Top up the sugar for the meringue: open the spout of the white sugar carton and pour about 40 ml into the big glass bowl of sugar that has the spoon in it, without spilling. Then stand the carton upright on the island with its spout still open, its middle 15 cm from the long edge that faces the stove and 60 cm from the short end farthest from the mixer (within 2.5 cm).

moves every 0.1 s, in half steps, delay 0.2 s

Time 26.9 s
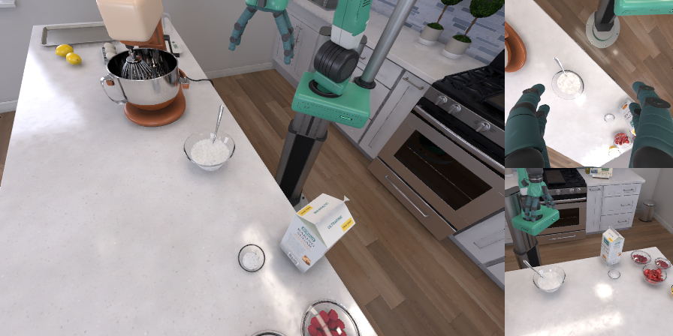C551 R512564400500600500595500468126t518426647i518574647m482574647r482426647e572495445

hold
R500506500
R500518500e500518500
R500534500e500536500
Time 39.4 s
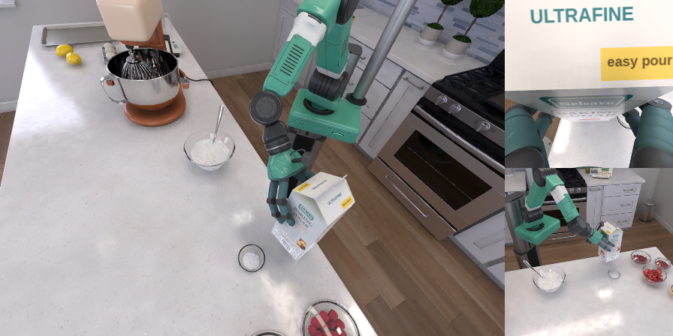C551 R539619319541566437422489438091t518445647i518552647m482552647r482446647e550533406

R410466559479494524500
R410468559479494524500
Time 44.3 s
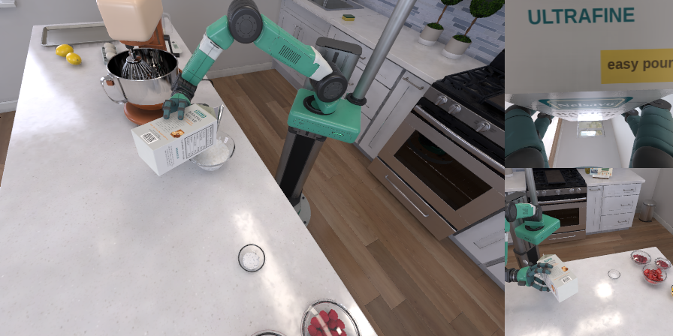C551 R455615373510495401505400506090t519445646i518551647m482551647r482445646e500563442

hold
hold
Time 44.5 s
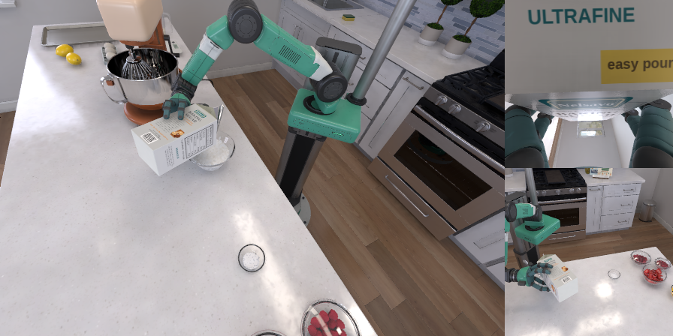C551 R455615373510495401505400506090t519445646i518551647m482551647r482445646e500563442

hold
hold
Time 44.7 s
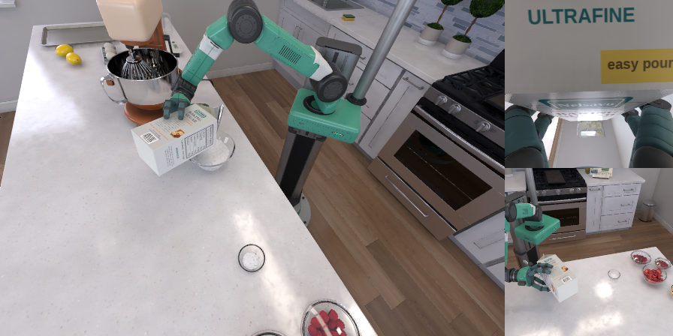C551 R455615373510495401505400506090t519445646i518551647m482551647r482445646e500563442

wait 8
R505494504487500510500
R509492508480500517500
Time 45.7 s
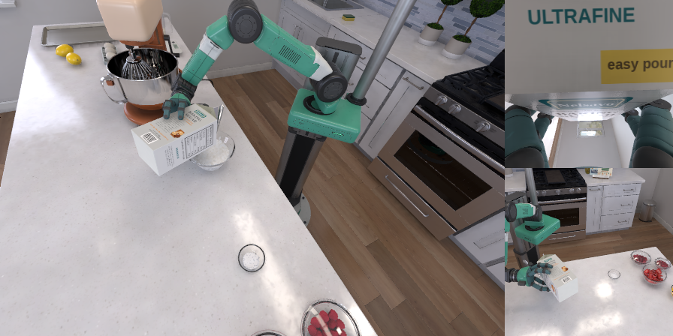C551 R455615373510495401505400506090t519445646i518551647m482551647r482445646e500563442

R511488511476500520500
R512482514476500520500
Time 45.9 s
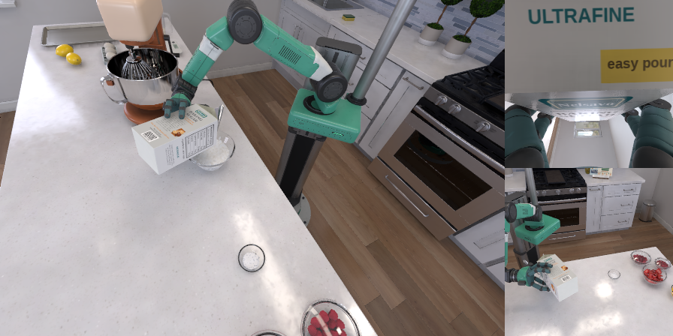C551 R456614374511491401509401510090t519445646i518551647m482551647r482445646e499563442

R512482514477500518500
R512486512480500517500
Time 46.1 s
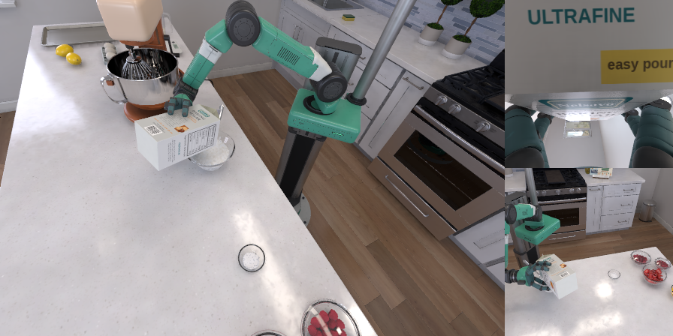C551 R457613375511484402516403518090t519445646i518551647m482551647r482445646e498565443

R508492508486500512500
hold
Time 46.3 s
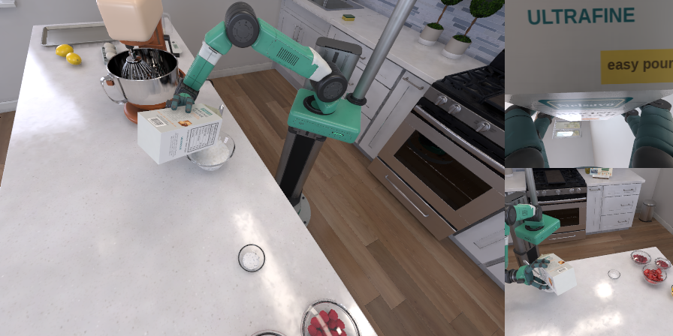C551 R458611376512478403522406524090t519445646i518551647m482551647r482445646e498566443

hold
hold
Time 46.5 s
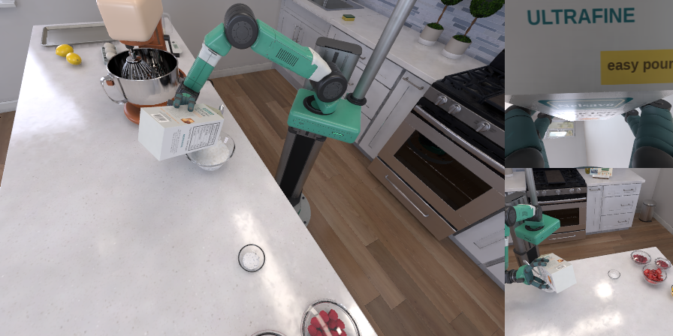C551 R458611377513475404525407528090t519445646i518551647m482551647r482445646e497567443

R501496498
hold
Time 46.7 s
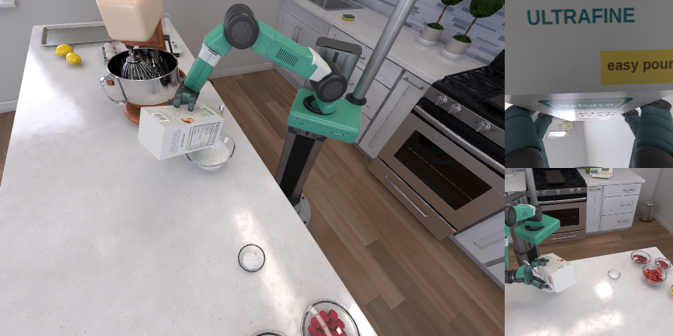C551 R458611377513475404525407528090t519445646i518551647m482551647r482445646e497567443

hold
hold
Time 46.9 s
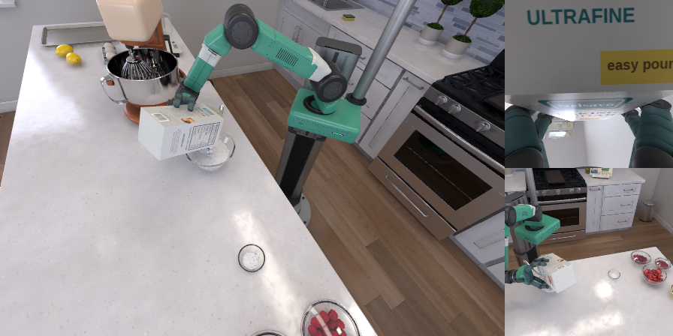C551 R458611377513475404525407528090t519445646i518551647m482551647r482445646e497567443

hold
hold
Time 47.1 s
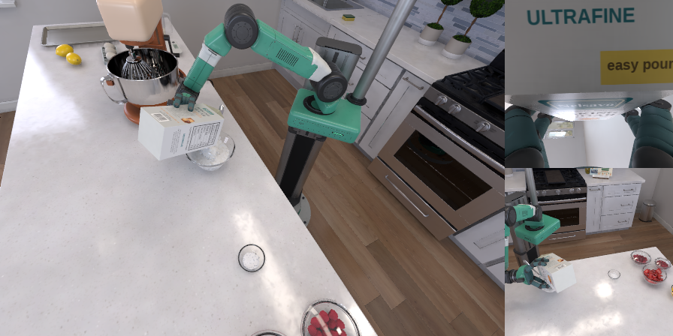C551 R458611377513475404525407528090t519445646i518551647m482551647r482445646e497567443

hold
hold
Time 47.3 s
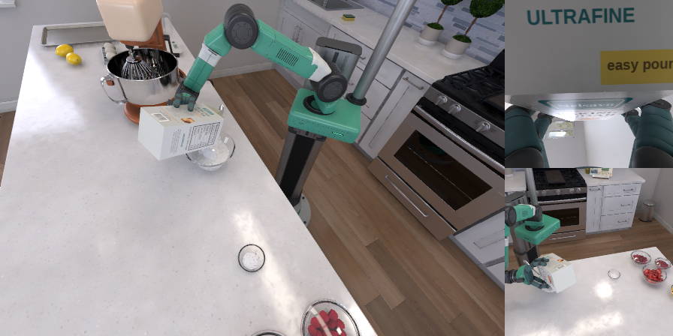C551 R458611377513475404525407528090t519445646i518551647m482551647r482445646e497567443

hold
hold
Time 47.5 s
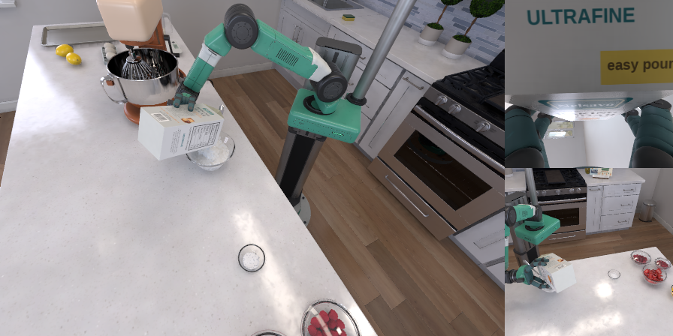C551 R458611377513475404525407528090t519445646i518551647m482551647r482445646e497567443

hold
R500500500501500498500
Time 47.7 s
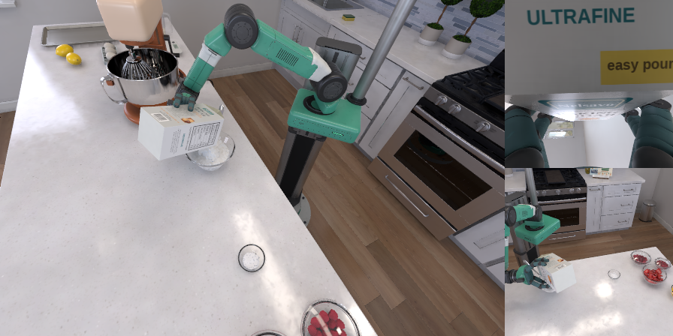C551 R458611377513475404525407528090t519445646i518551647m482551647r482445646e497567443

R496506494508500491500
R489510489517500481500
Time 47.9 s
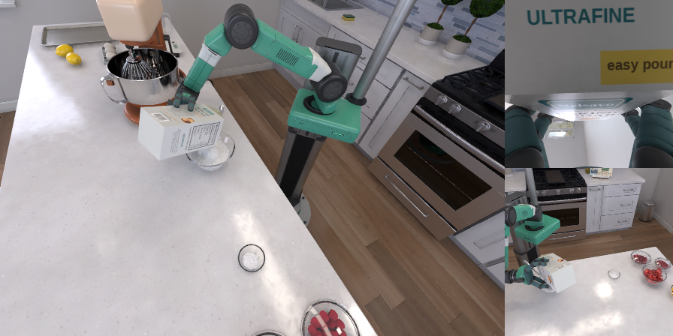C551 R458611377513475404525407528090t519445646i518551647m482551647r482445646e497567443

R487514486523500477500
R487514486525500478500
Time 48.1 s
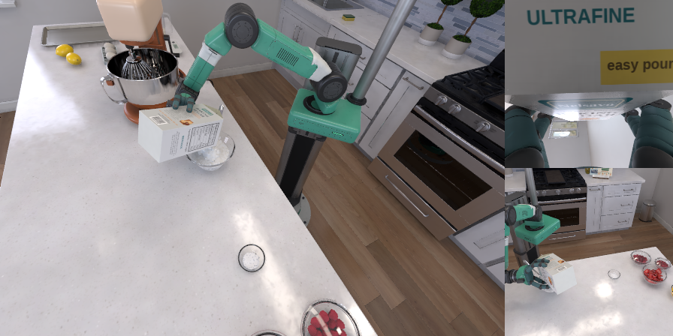C551 R458612376512479403521405524090t519445646i518551647m482551647r482445646e497567443

R489510489521500481500
R493502491516500483500
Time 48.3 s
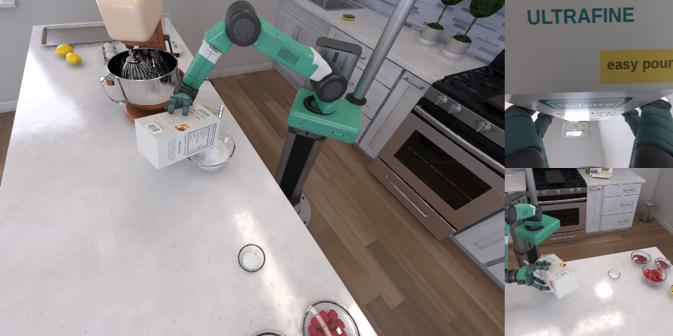C551 R456614374511487401513402515090t519445646i518551647m482551647r482445646e498565443

R496500494508500491500
hold
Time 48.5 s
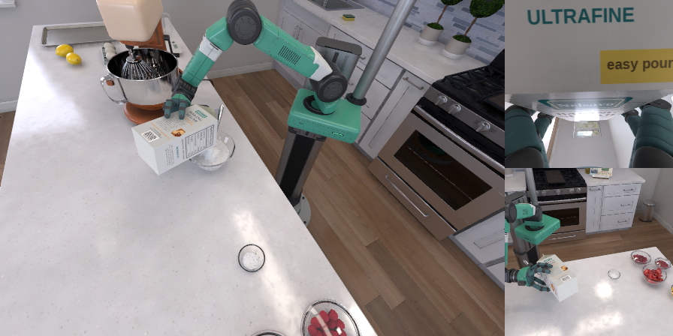C551 R455615373510494401506400507090t519445646i518551647m482551647r482445646e499564442

R500498500500500500500
hold
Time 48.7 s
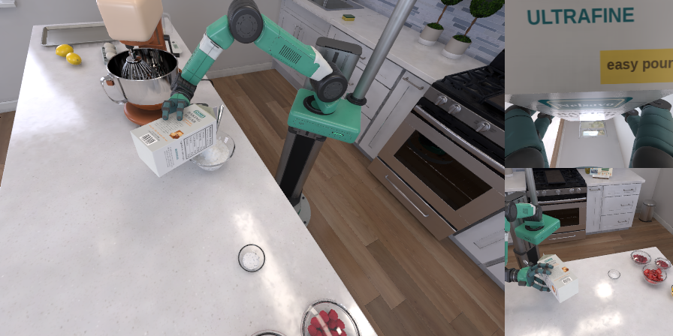C551 R455615372510496401503400504090t519445646i518551647m482551647r482445646e500563442

hold
hold
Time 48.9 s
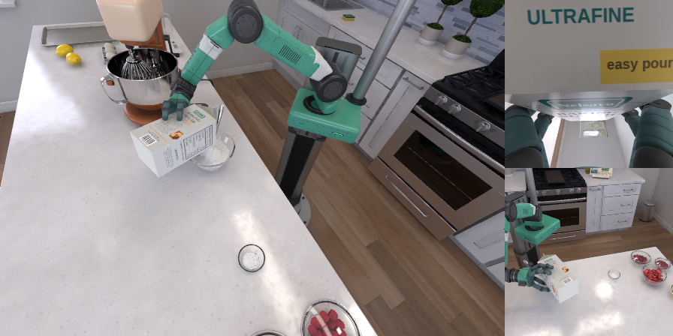C551 R455615372510497401503400504090t519445646i518551647m482551647r482445646e500562442

hold
hold
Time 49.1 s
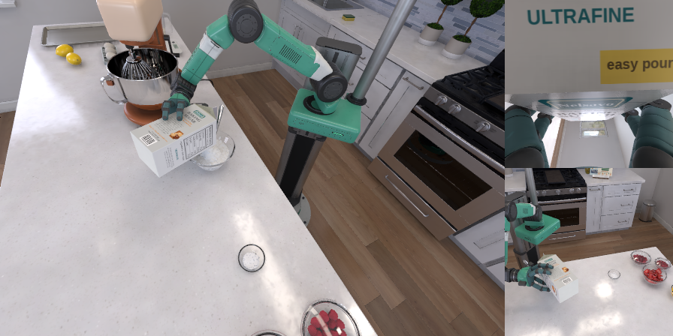C551 R455615372510497401503400504090t519445646i518551647m482551647r482445646e500562442

hold
hold
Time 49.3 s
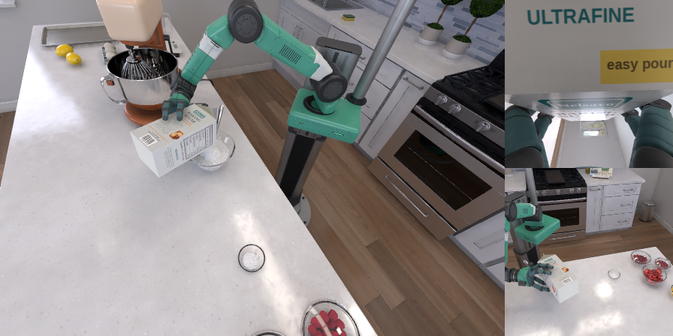C551 R455615372510497401503400504090t519445646i518551647m482551647r482445646e500562442

hold
R500498500502500494500
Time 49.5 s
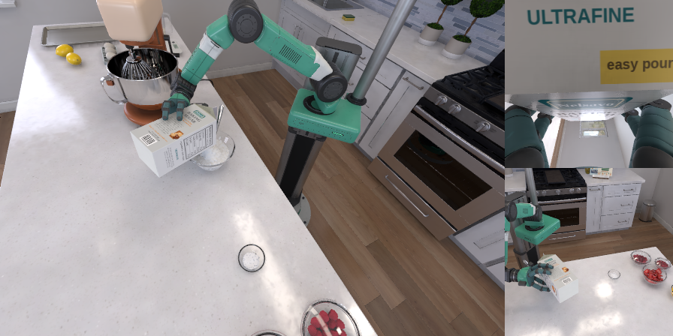C551 R455615372510497401503400504090t519445646i518551647m482551647r482445646e500562442

R497500497508500491500
R497500492514500487500
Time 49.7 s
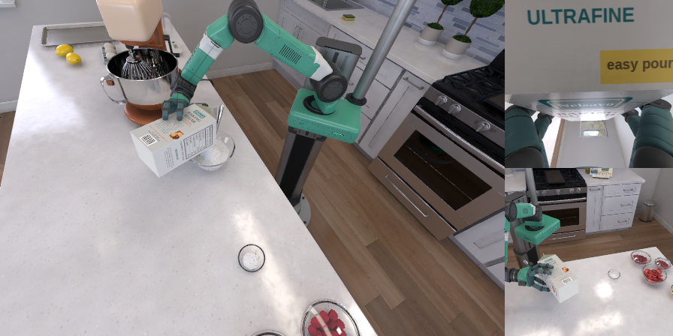C551 R455615372510497401503400504090t519445646i518551647m482551647r482445646e500562442

R494500489519500482500
R492502488523500477500
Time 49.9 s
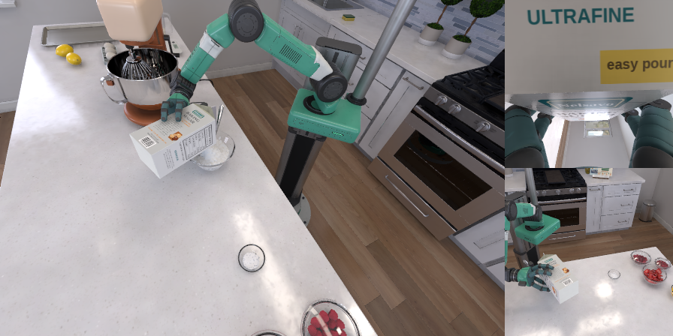C551 R454616372510501401499400499090t519445646i518551647m482551647r482445646e500562442

R492502488525500476500
R493502486526500474500
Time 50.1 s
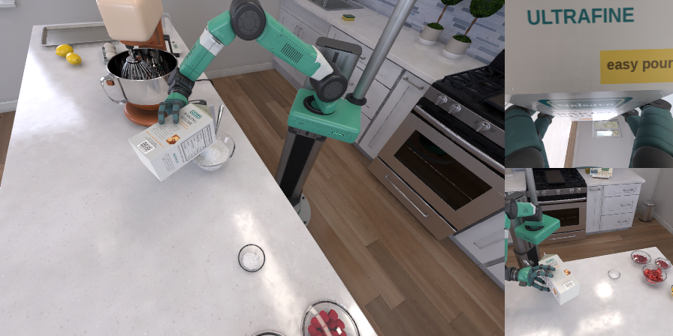C551 R454616371511508401492401492090t518445646i518551647m482551647r482445646e501560441

R495500487526500474500
R495502487526500474500
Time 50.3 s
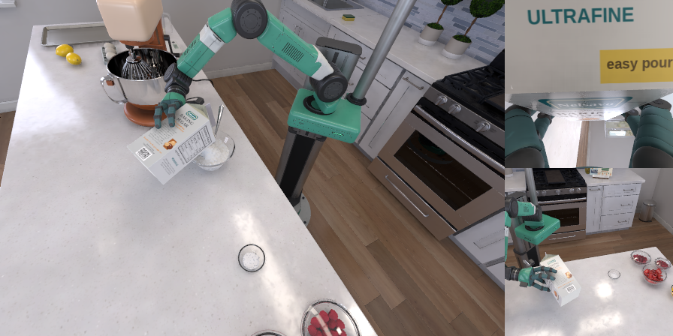C551 R453617369512516402484403482090t518445646i518551647m482551647r482445646e502559441

R497500486525500476500
R500498485526500474500
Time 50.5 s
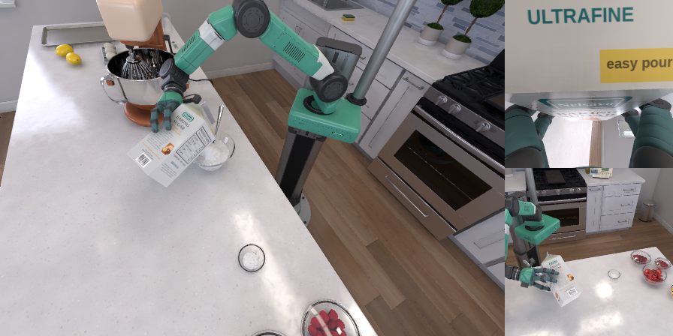C551 R452618368514525404475407472090t518445646i518551647m482551647r482445646e503557439

R502496486526500474500
R504498486527500477500
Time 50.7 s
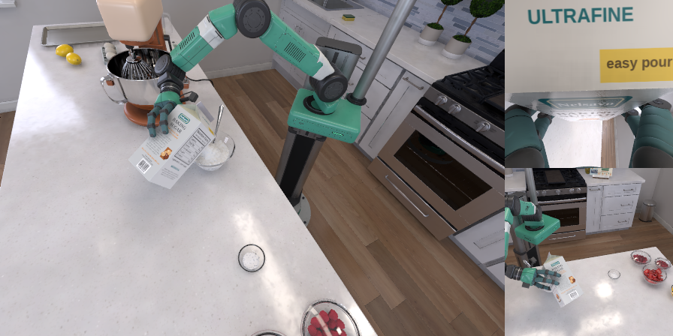C551 R452618366516533407467413464090t518445646i518551647m482551647r482445646e504557438

R506498485527502477500
R510496482526502474500
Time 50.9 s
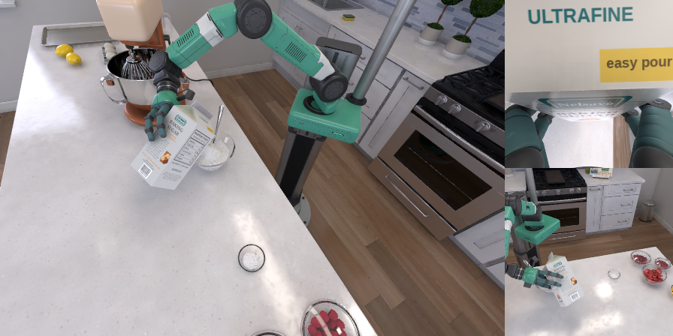C551 R452618365520540411459420455090t518445646i518551647m482551647r482445646e505557436

R517494481526500474500
R528496475526500474500
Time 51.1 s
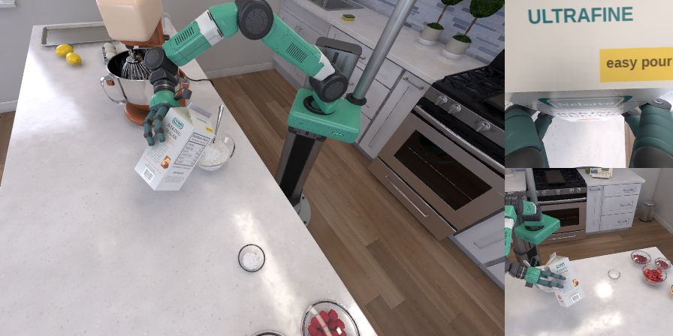C551 R453619363523548415453429448090t518445646i518551647m482551647r482445646e505556434

R544496469526500474500
R563496459524500473500
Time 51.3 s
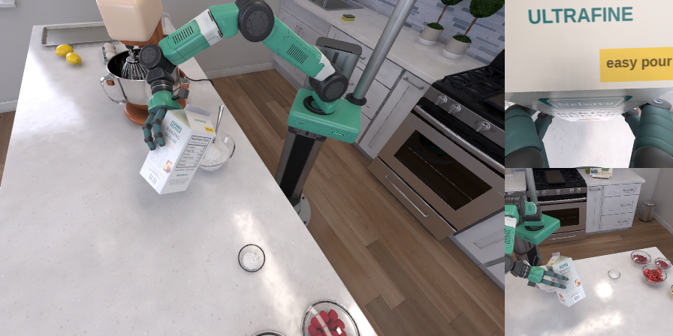C551 R455619362527553420447439441090t518445646i518551647m482551647r482445646e505557432

R576496454526500474500
R589500455526500474500
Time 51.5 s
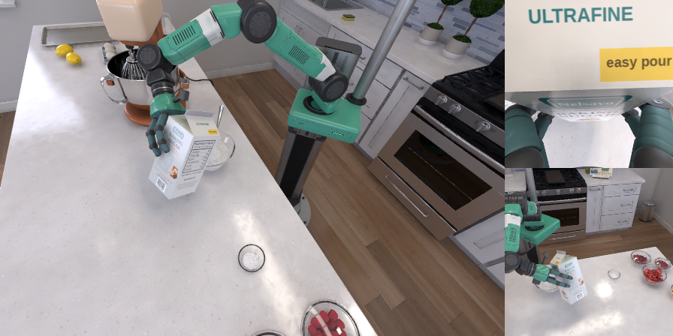C551 R460619358532558425442450436090t518445646i518551647m482551647r482445646e507556429

R592502463525500476500
R598508474524500475500
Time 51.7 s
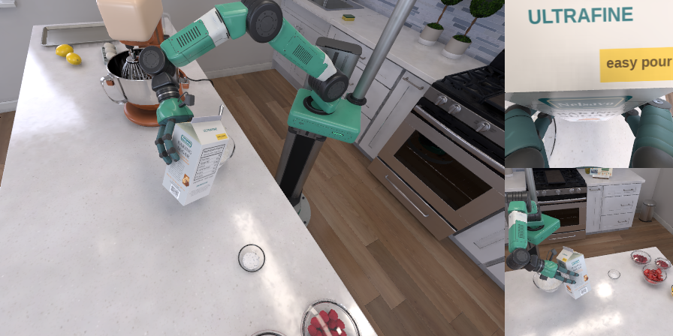C551 R469619353538562431438462432090t518445646i518551647m482551647r482445646e510554425

R601512482524498475500
R603516487523498477500
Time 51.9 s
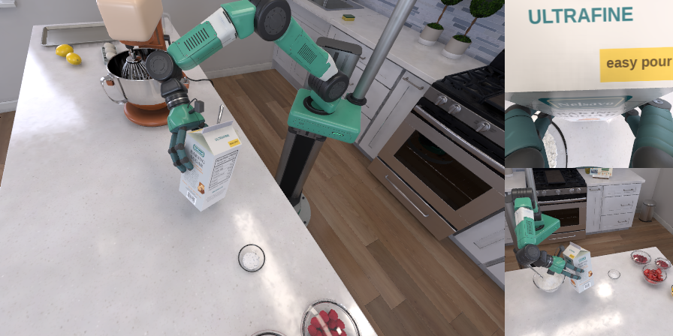C551 R479620350543565437435474429090t518445646i518551647m482551647r482445646e514551421

R593518490522500479500
R570528493515500485500
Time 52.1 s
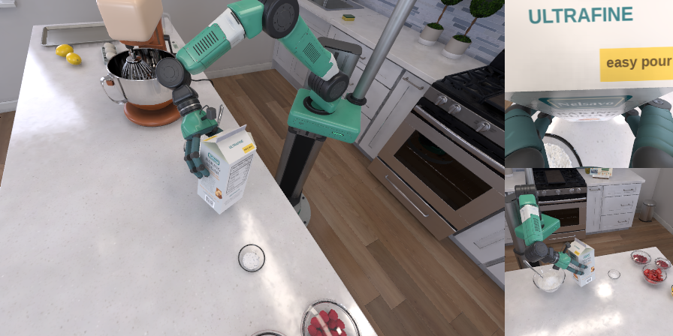C551 R490621348549566443433486427090t518445646i518551647m482551647r482445646e518548418

R542536494508498491500
R519544495
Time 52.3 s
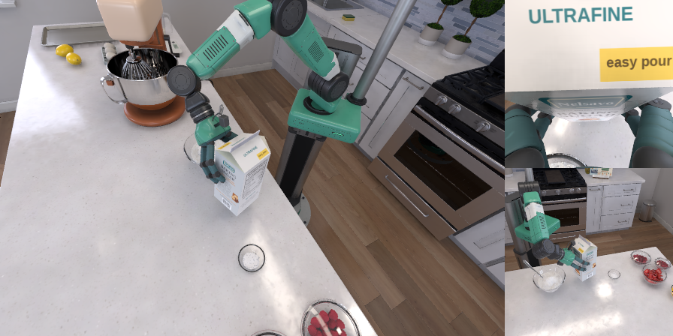C551 R499624347553567448432496426090t518445646i518551647m482551647r482445646e522546416

R506542496
R503532499
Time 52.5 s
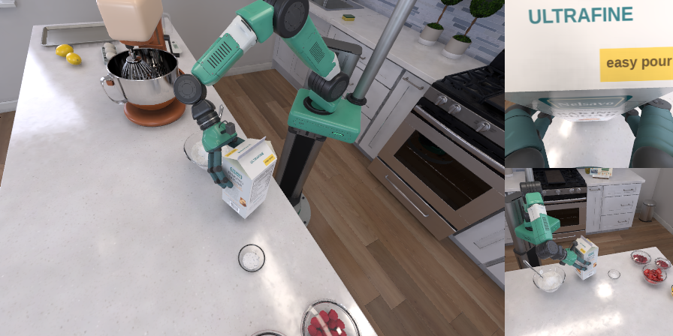C551 R503628347555567450433499426090t518445646i518551647m482551647r482445646e523546414

R500520500
R500514500
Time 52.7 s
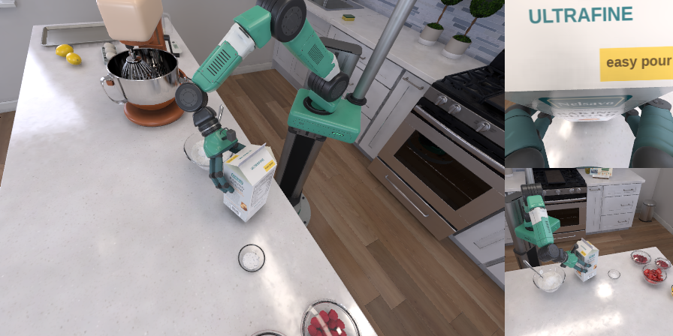C551 R503633346555567450433499426090t518445646i518551647m482551647r482445646e522548413

R499512502
R499506502501500498500
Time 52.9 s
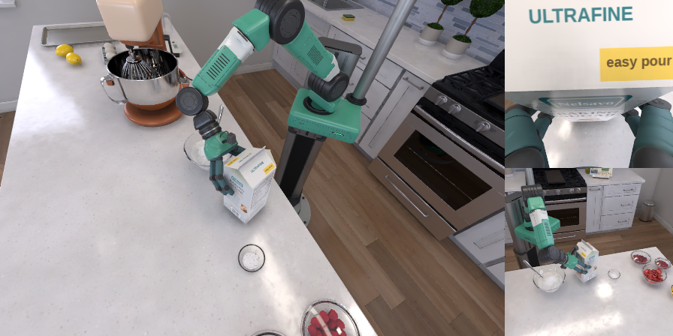C551 R504635346555567450433499426090t518445646i518551647m482551647r482445646e521549412

hold
hold
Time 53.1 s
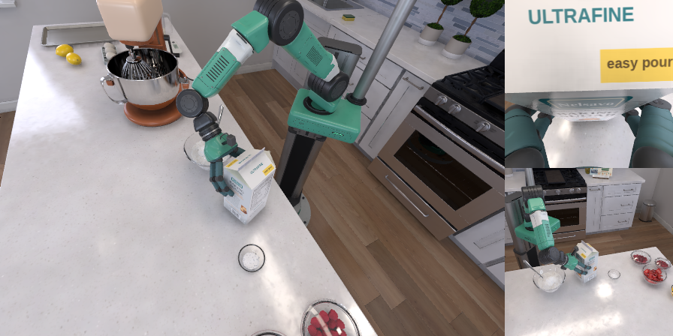C551 R503636346555567450433499426090t518445646i518551647m482551647r482445646e520550412

hold
R503502499
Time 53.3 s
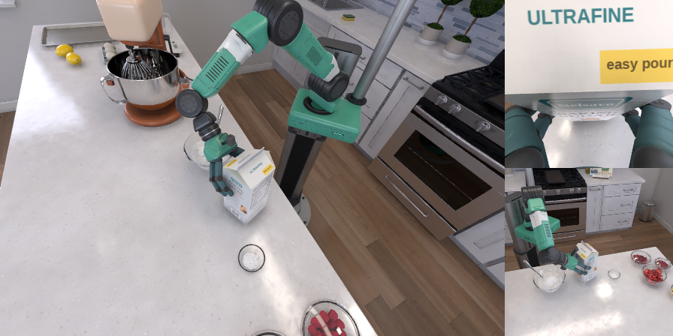C551 R503636346555567450433500426090t518445646i518551647m482551647r482445646e520550412

Rt500513502i500480501m500480501r500523501
Rt500495503i500503503m500503503r500500503
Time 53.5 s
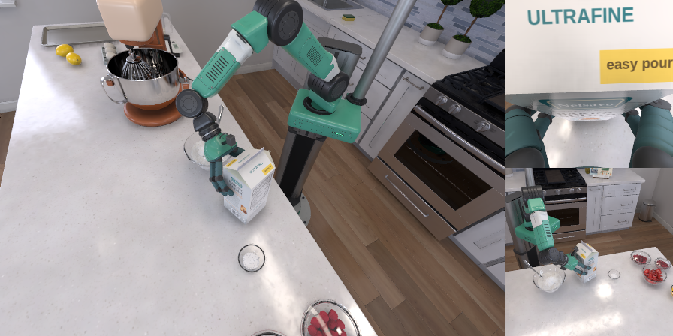C551 R503636346555567450433500426090t518445646i518551647m482551647r482445646e520550412

Rt500483501i500516501m500520500r500486501
Rt500481499i500521499m500522498r500482499
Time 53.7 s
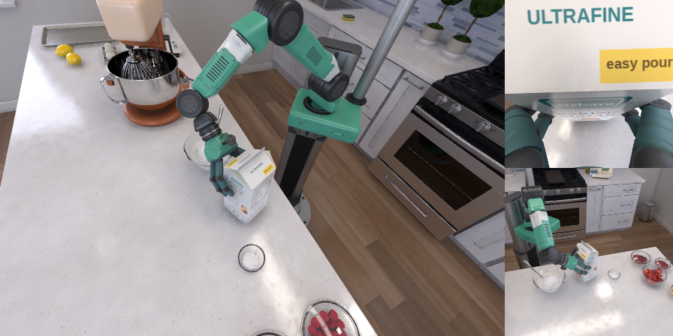C551 R504636346555567450433500426091t518445647i518552647m482552647r482445647e520550412

Rt500487498i500520497m500519497r500482498
Rt500492497i500510497m500508498r500491498
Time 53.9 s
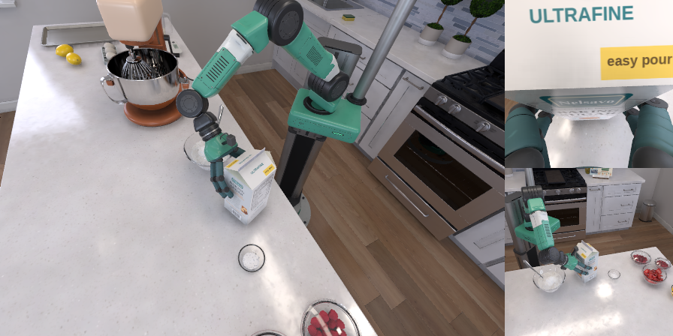C551 R504636346555567450433500426111t518434649i518560649m482562649r482438649e520550412

Rt500495498i500503499m500502500
Rt500499499m500499500r500501500
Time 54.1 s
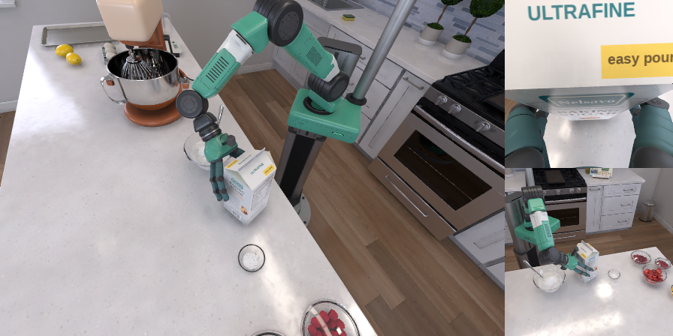C551 R504636346555567450433500426126t518426647i518573647m482574646r482426647e520550412

Rt500503501
hold
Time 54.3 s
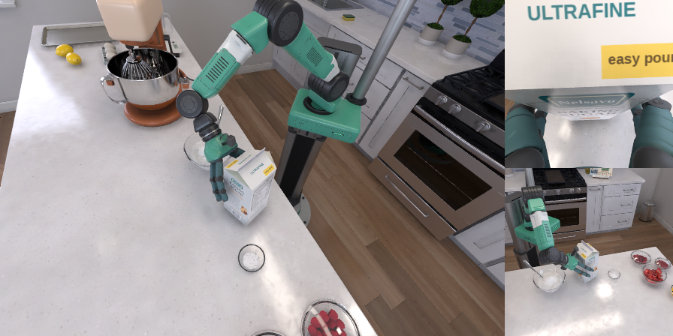C551 R504636346555567450433500426126t518422645i518574646m482575646r482425646e520550411

hold
hold
hold
Rt500501500
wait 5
R499498502
R492490508
R482478516
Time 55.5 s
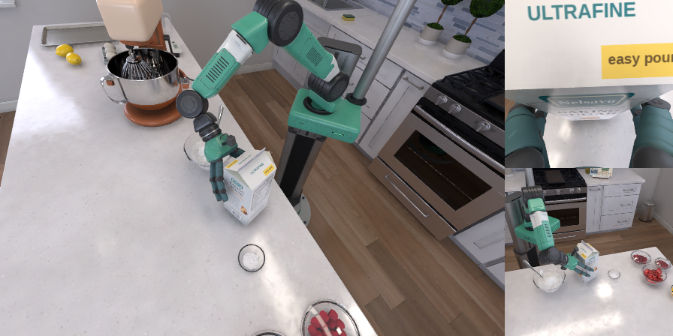C551 R504636346555567450433500426126t518426646i518574647m482574646r482426646e520550411

R471462527
R462446534
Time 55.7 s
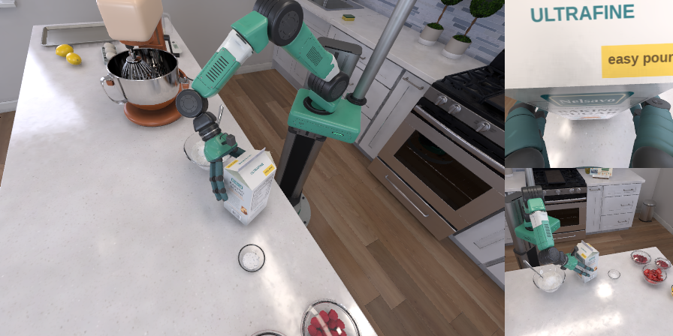C551 R503636347555567450433500426126t518426646i518574647m482574646r482426646e520550412

R460430537
R461420536
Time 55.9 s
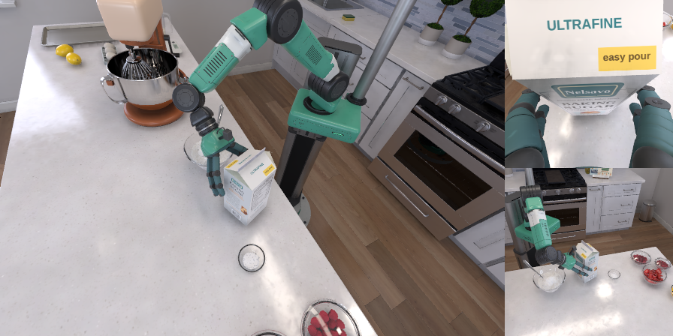C551 R500632349556567450433500426126t518426646i518574647m482574646r482426646e520549414

R468420530
R475426522
